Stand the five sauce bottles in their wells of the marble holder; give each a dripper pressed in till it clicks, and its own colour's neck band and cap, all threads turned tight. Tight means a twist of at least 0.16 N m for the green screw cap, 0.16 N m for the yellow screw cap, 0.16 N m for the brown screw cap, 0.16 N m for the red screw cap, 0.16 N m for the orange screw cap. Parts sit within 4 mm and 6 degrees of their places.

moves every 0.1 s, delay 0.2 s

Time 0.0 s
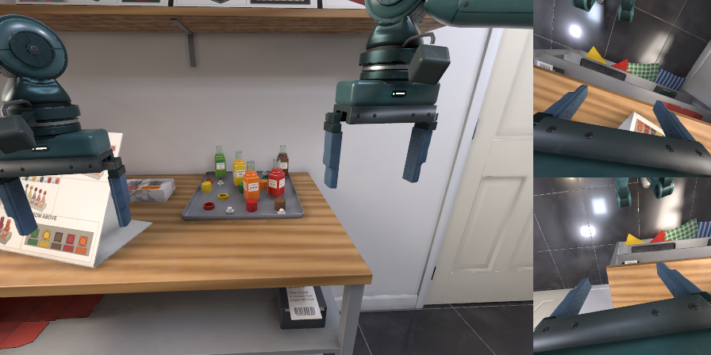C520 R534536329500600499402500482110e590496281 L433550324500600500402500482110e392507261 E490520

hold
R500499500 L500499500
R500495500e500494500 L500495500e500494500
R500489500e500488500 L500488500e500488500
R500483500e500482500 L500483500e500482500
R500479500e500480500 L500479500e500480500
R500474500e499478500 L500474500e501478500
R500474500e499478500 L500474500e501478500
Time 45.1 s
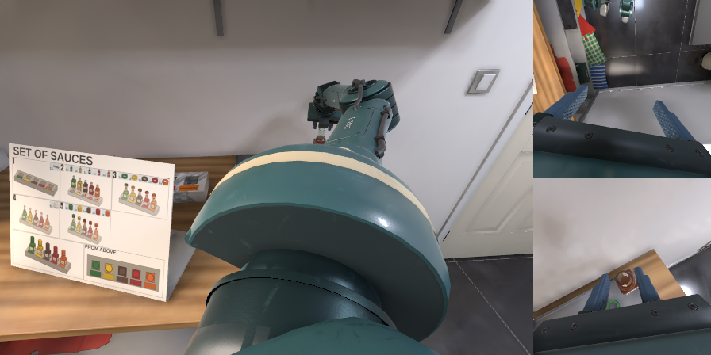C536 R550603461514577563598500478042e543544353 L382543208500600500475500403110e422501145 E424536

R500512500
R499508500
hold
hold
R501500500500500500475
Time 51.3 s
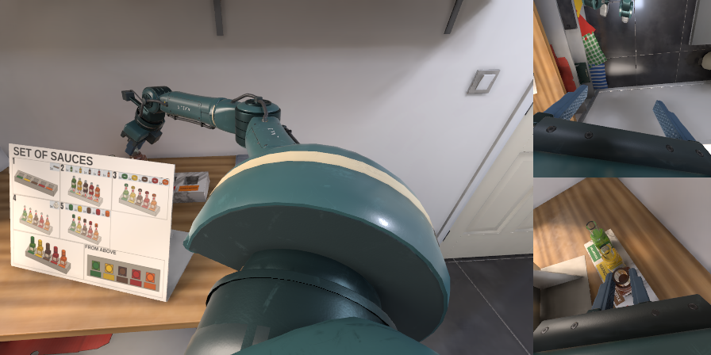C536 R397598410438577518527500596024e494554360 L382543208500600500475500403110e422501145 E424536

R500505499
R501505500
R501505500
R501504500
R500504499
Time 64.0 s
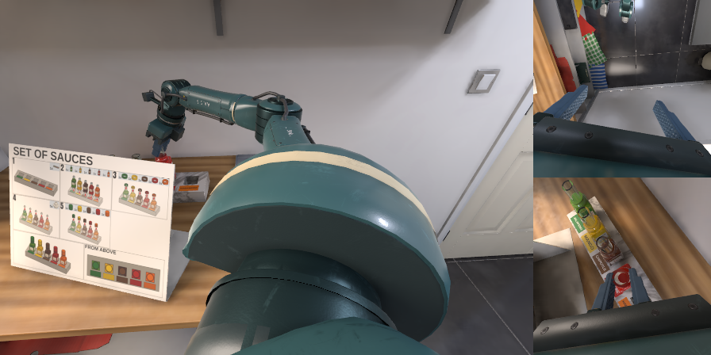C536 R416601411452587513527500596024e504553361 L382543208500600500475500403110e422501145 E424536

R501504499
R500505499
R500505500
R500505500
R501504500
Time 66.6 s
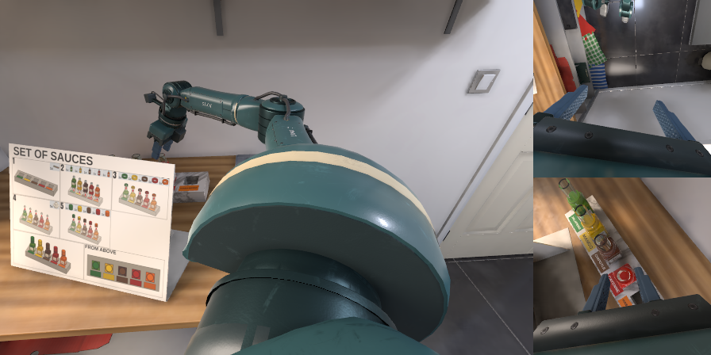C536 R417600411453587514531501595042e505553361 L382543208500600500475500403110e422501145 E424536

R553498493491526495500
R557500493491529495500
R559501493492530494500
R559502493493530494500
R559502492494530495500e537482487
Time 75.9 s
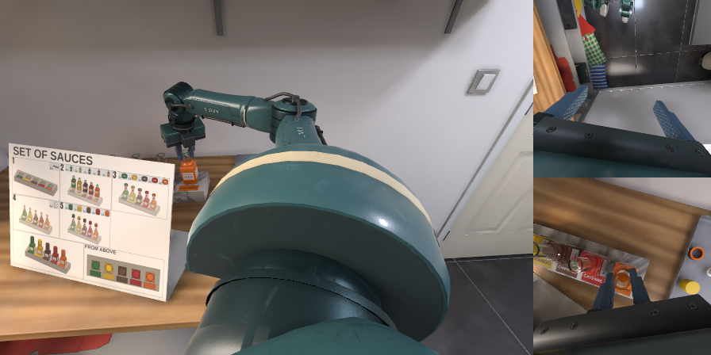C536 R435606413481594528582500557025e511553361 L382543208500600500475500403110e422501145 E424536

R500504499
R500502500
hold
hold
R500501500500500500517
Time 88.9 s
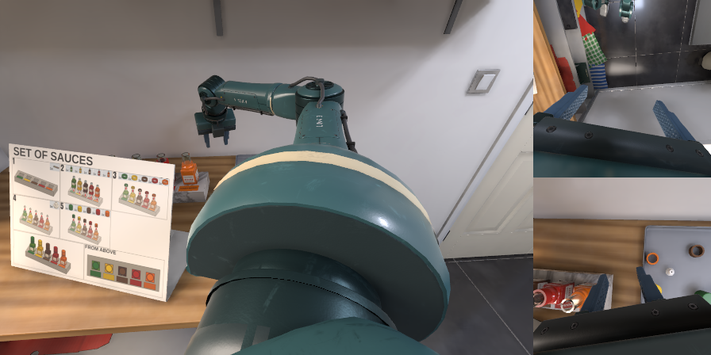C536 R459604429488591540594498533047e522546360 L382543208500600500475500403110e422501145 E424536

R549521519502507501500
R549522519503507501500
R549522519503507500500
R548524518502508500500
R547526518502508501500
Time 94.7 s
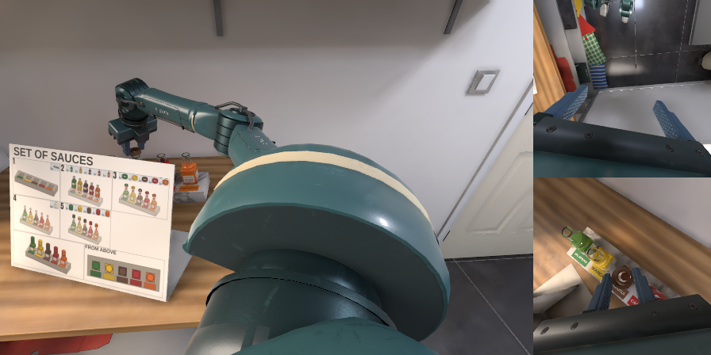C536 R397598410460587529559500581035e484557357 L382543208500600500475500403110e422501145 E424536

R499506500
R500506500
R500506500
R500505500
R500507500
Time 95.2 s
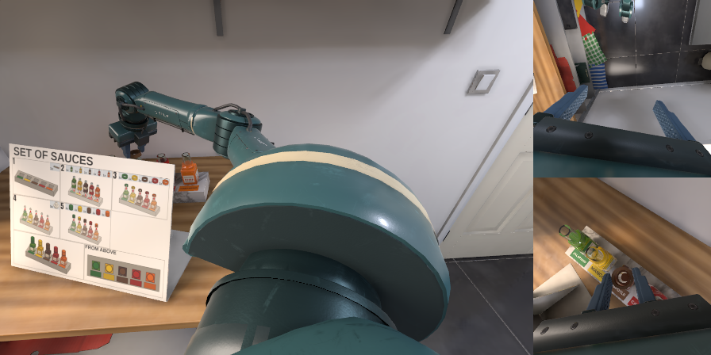C536 R397600410460587529559500581035e484558357 L382543208500600500475500403110e422501145 E424536

R500500500
hold
hold
hold
hold
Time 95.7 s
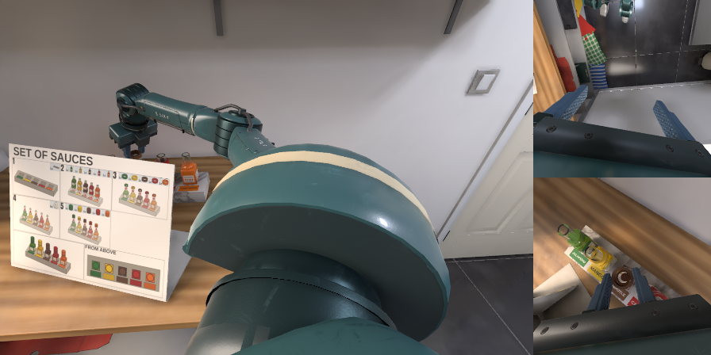C536 R397601410460587529559500581035e484558357 L382543208500600500475500403110e422501145 E424536

hold
R500499501
R500497501
R500496501
R499499501
R500503501
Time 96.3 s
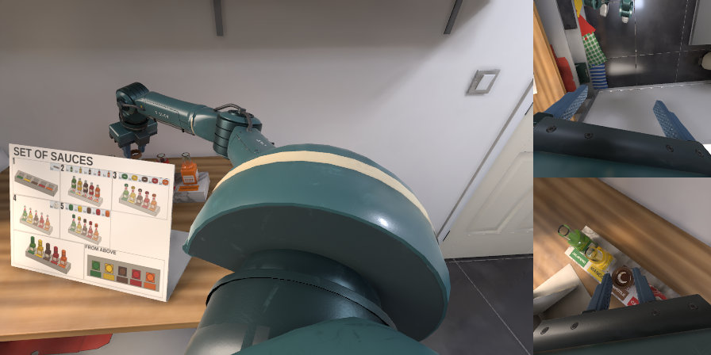C536 R397600411460587529559500581035e484558357 L382543208500600500475500403110e422501145 E424536

R500505500
R500506500
R500507500
R500500500
hold
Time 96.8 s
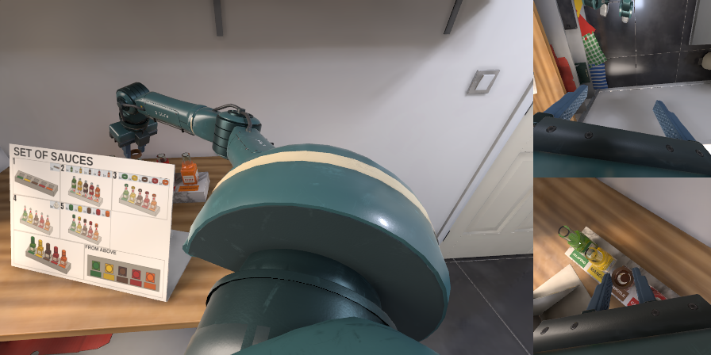C536 R396600411459586530559500581035e483558357 L382543208500600500475500403110e422501145 E424536

hold
hold
hold
hold
hold
R500498499
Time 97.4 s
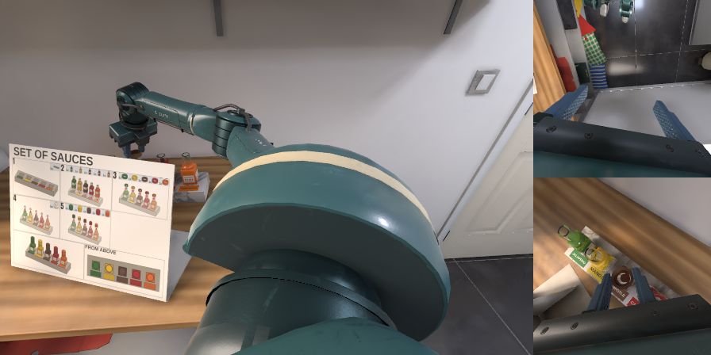C536 R397600411460587529559500581035e483558357 L382543208500600500475500403110e422501145 E424536

R500497498
R500499499
R500503500
R500506500
R500506500
R500506500
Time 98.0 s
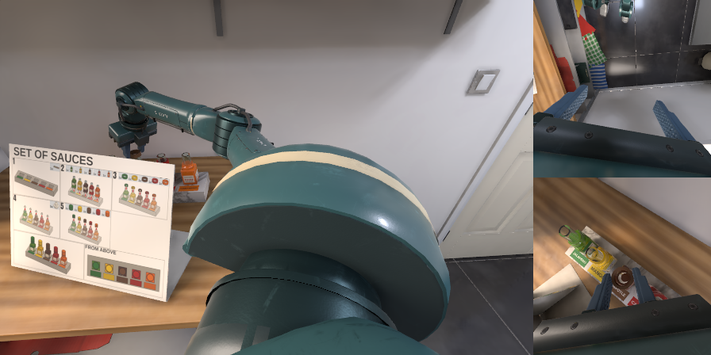C536 R397600410460587529559500581035e484558357 L382543208500600500475500403110e422501145 E424536

R500505500
R500505500
R500506500
R500506500
R500506500
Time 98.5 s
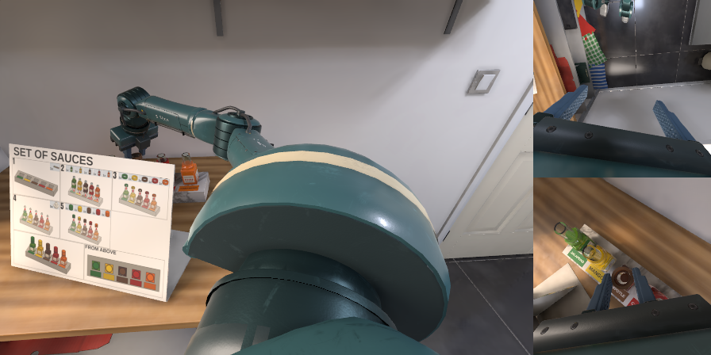C536 R397603410460587529559500581035e484559357 L382543208500600500475500403110e422501145 E424536

R500505500
R500505500
R500505500
R500505500
R500506500
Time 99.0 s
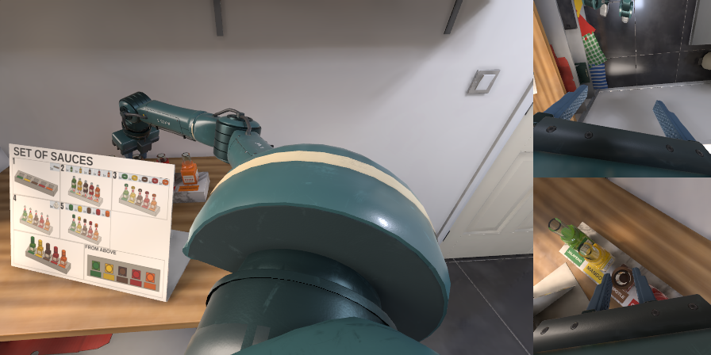C536 R397606411460587529559500581035e484560356 L382543208500600500475500403110e422501145 E424536

R500505500
hold
hold
hold
R500500500500500500512
hold
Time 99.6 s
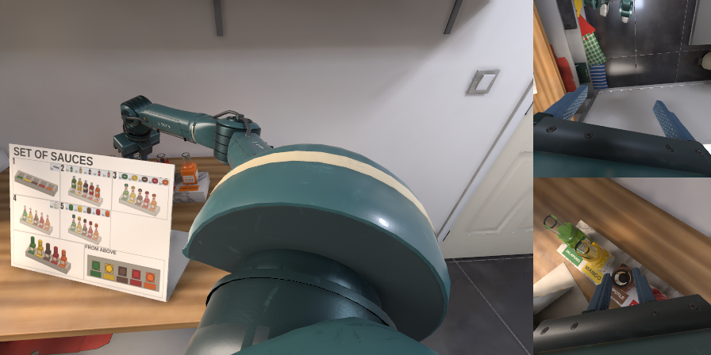C536 R397608411460587529559500581035e483561356 L382543208500600500475500403110e422501145 E424536

hold
hold
R500498500
R500490500
R501480500
R503471501
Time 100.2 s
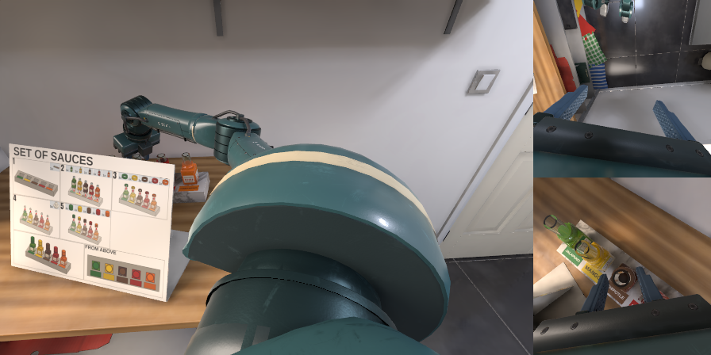C536 R397608410460587529559500581047e484561356 L382543208500600500475500403110e422501145 E424536

R508468503501499501500
R521473508502498502500
R534481512502498503500
R545491516502498504500
R550497517502498505500
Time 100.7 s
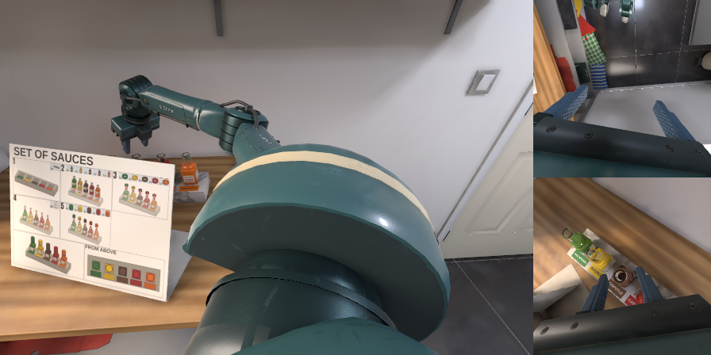C536 R401595412458585530557499582047e489556359 L382543208500600500475500403110e423501145 E424536

R553502518502497504500
R552505518502497504500
R552506518503497504500
R552506519503498504500
R553505519503498504500
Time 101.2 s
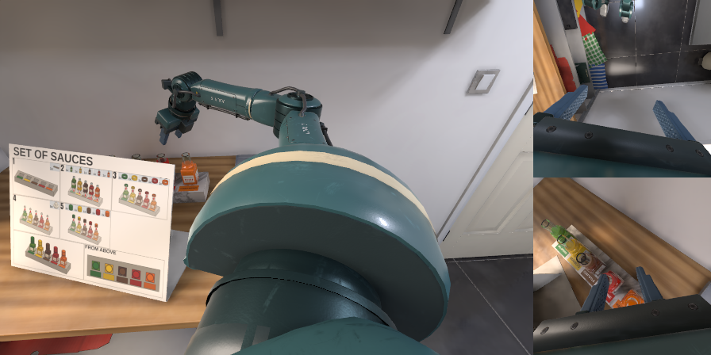C536 R426594421451581531554500584047e515550361 L382543208500600500475500403110e422501145 E424536

R553505518502497504500
R553506518502497504500
R553507518502498504500
R551512517503498504500e519502494
R548519516503497504500
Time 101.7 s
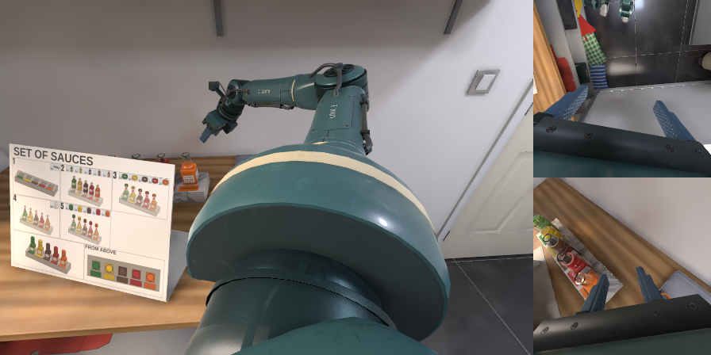C536 R453597430443576533550500586047e532538357 L382543208500600500475500403110e422501145 E424536

R540529514502497504500
R531538511502497504500
R519542506502497503500
R511543504502498503500
R506540502502498503500
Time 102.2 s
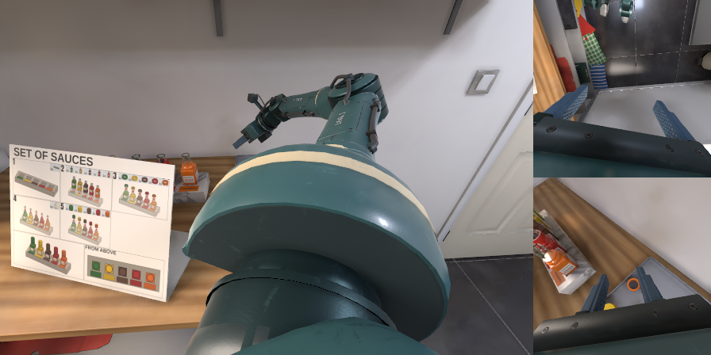C536 R476609438436569533547501588047e537543355 L382543208500600500475500403110e422501145 E424536

R502534501
R500528500501499501500
R500519500501499501500
R501509501
hold
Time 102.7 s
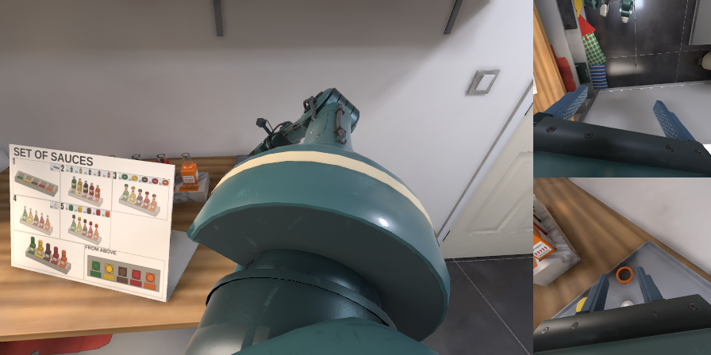C536 R479627439432565533544501590047e526550359 L382543208500600500475500403110e422501145 E424536

hold
R499500500500501500495
R494503502
R491505504500502500500
R492505503
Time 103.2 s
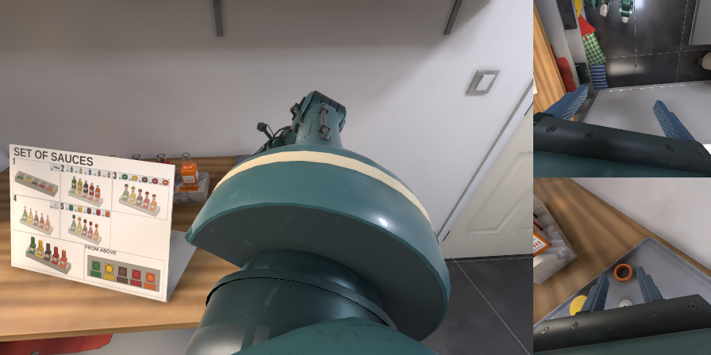C536 R479630439431565533544500590045e523551360 L382543208500600500475500403110e422501145 E424536

R497502502
hold
hold
hold
R500501500
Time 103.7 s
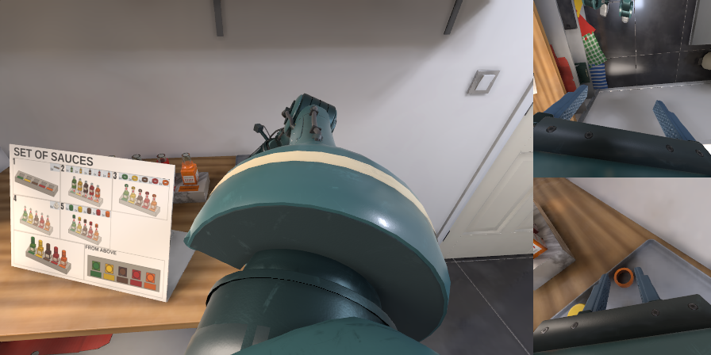C536 R476631440432565535545500589042e519552360 L382543208500600500475500403110e422501145 E424536

R499502500
R498504500
R498505501e497505499
R498506501500501500500
R499505501
R498504500
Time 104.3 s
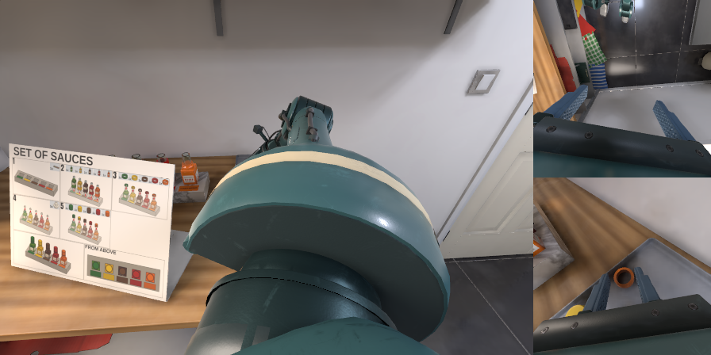C536 R476632440432565535545500589042e517553360 L382543208500600500475500403110e422500145 E424536

R498505501
R498505501
R498505501500501500500e499506499
R500504501
hold
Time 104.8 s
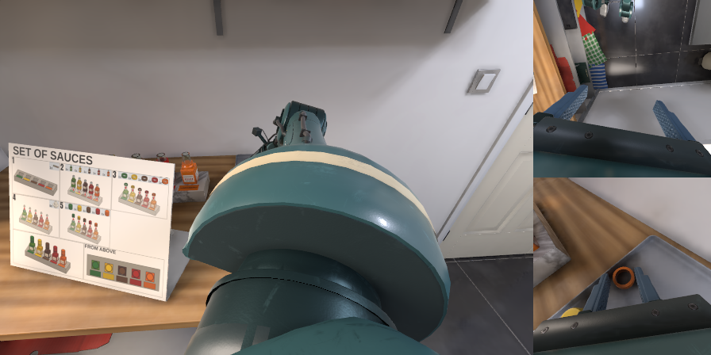C536 R475635441432564535546500589042e515555360 L382543208500600500475500403110e422501145 E424536

hold
hold
hold
R500500500500500500486
hold
hold
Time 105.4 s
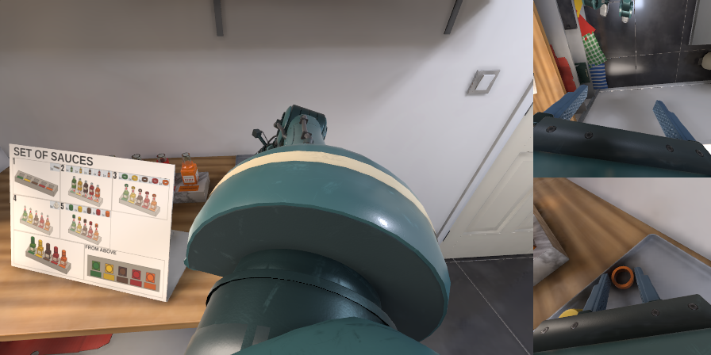C536 R475636441432564536547500588042e515557360 L382543208500600500475500403110e422501145 E424536

hold
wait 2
R500489500500500500490
R499478500
R495467500500503500500
R486463500499505500500
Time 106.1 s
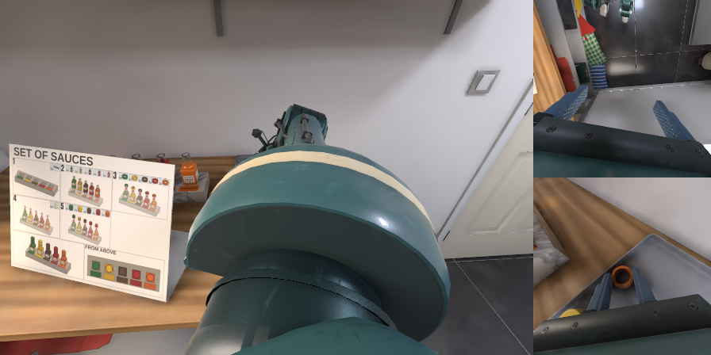C536 R475635441433565536547500588034e516555360 L382543208500600500475500403110e422501145 E424536

R473461501500506500500
R463464501500506500500
R456468499500506500500
R457473496500506500500
R460476490500506500500e494490502 Le500500500
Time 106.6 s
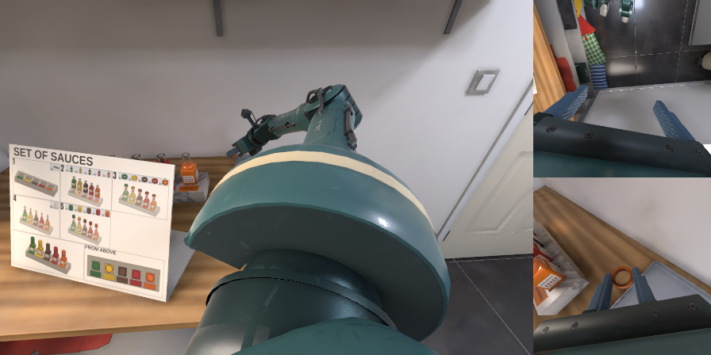C536 R464617441436565541554500584033e529547358 L382543208500600500475500403110e422501145 E424536

R465476485500506501500e497488500
R468476477500507500500e501483499 Le501499500
R470473471500506501500
R478477466500506501500
R482476461500506501500
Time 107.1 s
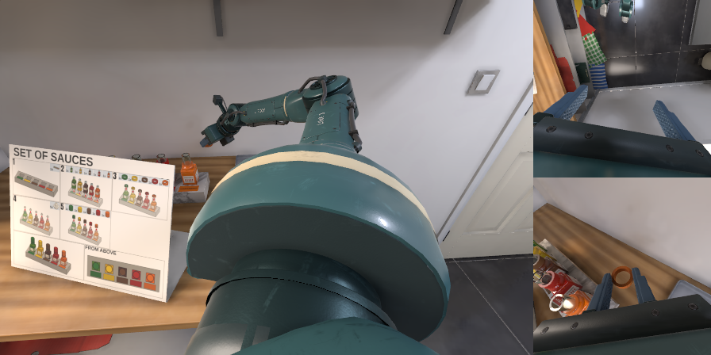C536 R445604435441565548563500578033e527542359 L382543208500600500475500403110e422501145 E424536

R485481460500506500500
R488488466500506500500
R491498476
R496508488500502501500
R499512496
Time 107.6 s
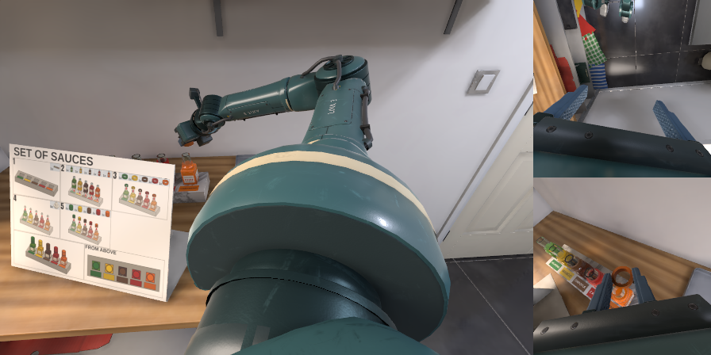C536 R436594416446565554570499571033e531535357 L382543208500600500475500403110e423500145 E424536

R500509499
hold
hold
hold
R500501500
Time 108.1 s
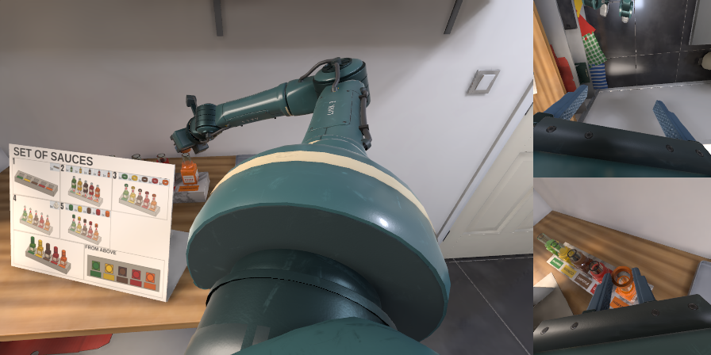C536 R435597413446564555572500570033e531536357 L382543208500600500475500403110e423500145 E424536

R499503499
R499505498
R500505499
R500505500
R500506500
R500506500
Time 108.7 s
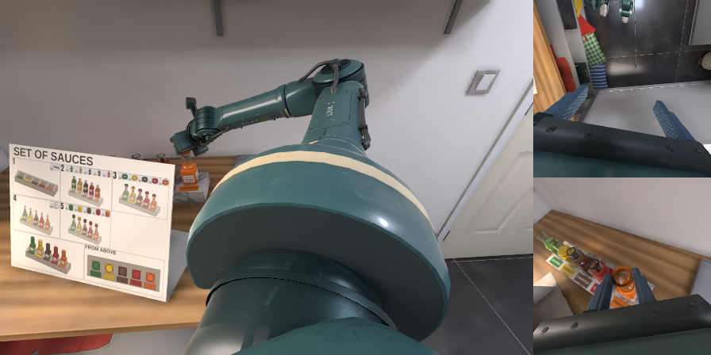C536 R435599412446564555571500570033e530537357 L382543208500600500475500403110e423500145 E424536

R500505500
R500505500
R500506500
R500506500
R500506500500500499500
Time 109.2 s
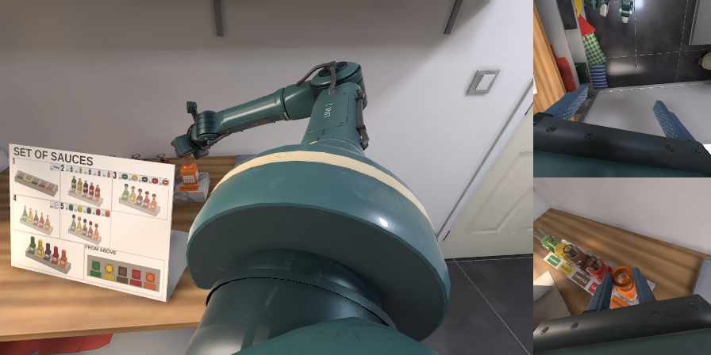C536 R435602412446564555572500570033e529538358 L382543208500600500475500403110e423500145 E424536

R500505500
R500505500
R500506500
R500506500
R500505500
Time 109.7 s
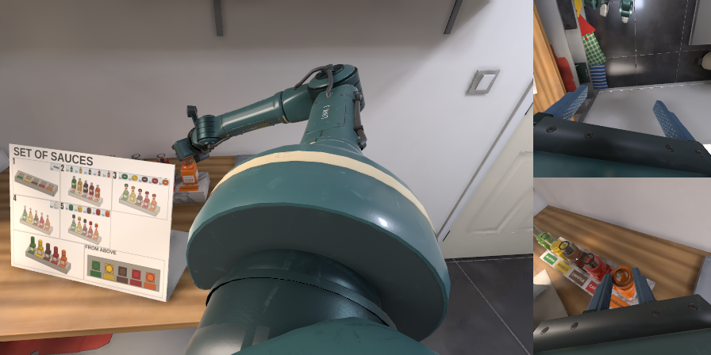C536 R435604413447564555572499570033e529539358 L382543208500600500475500403110e423500145 E424536

R501505500
R501505500
R500506500
R500505500
R500503500
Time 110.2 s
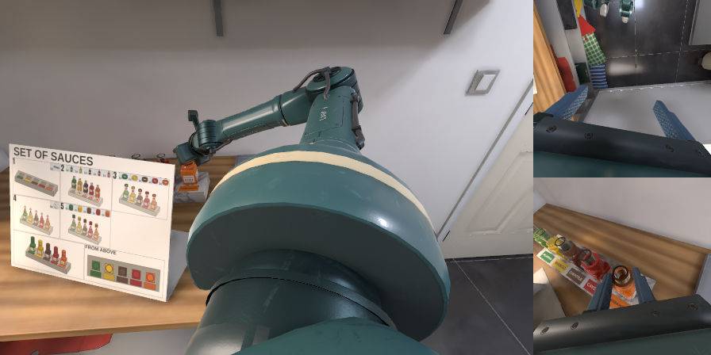C536 R435607412447564555572500570033e528540358 L382543208500600500475500403110e423500145 E424536

hold
hold
R500501500
R500500500500500500513
hold
hold
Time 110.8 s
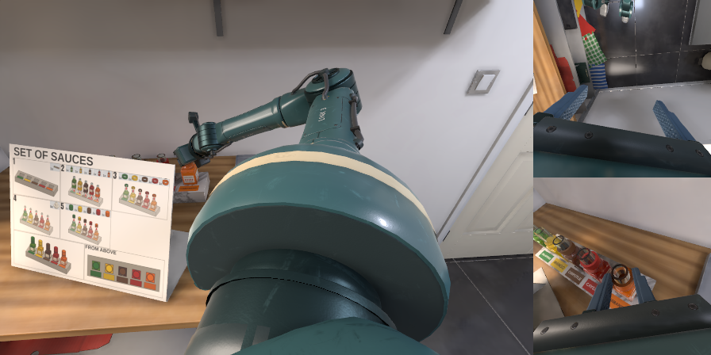C536 R435608413447564555572499570033e528540358 L382543208500600500475500403110e423500145 E424536

hold
R500498500
R500490500
R500480500499501500500
R503473501499502500500
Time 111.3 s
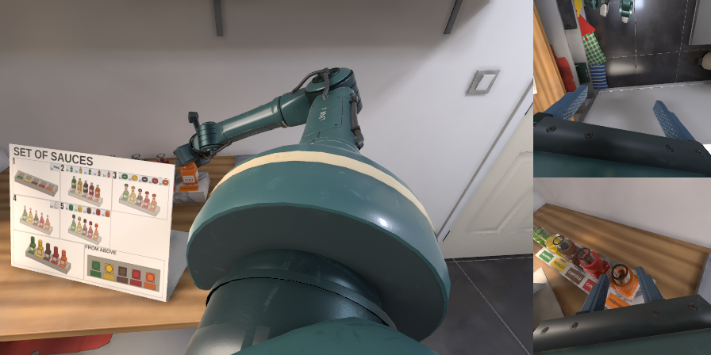C536 R435608412447564555572499570046e528540358 L382543208500600500475500403110e423500145 E424536

R507471502499504500500
R517478507498506499500
R528488511497507499500
R540501516496509499500
R547511518495511498500
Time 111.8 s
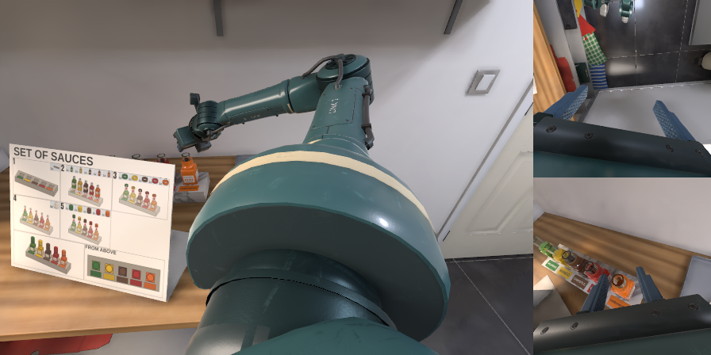C536 R440596414451566557576501565046e532535357 L382543208500600500475500403110e423500145 E424536

R550517519495513498500
R551519519495513498500
R550520518495512498500
R550520518495512498500
R551520518495513498500
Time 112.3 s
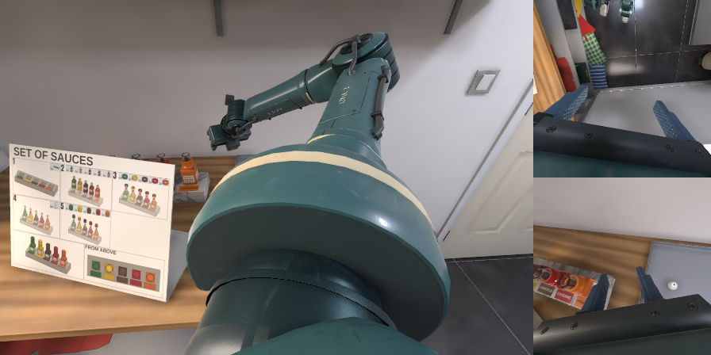C536 R465602424465572560588503548046e537527353 L382543208500600500475500403110e423500145 E424536

R550520518495513498500
R550520519495512498500
R549520518495512498500
R550520518496512498500
R550520517496512498500
